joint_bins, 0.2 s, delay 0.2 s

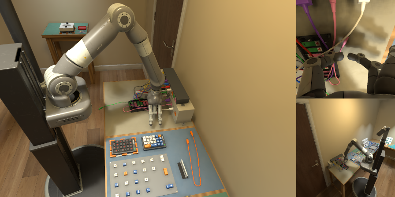R joints -9 46 -10 111 11 29 84, 554 3 834, -1 0 -100, -28 -96 0, 10, tips 0 -17 158, 30 125 157, 0 15 160, -30 125 157. Torso joints 824. Base. Camera 150 -727 1716, 33 66 -68, 92 -39 7

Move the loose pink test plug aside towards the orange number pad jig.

128 134 128 122 129 128 128 16 128 128 128 128 128 128 128 128 128 128 128 128 128 128 128 128
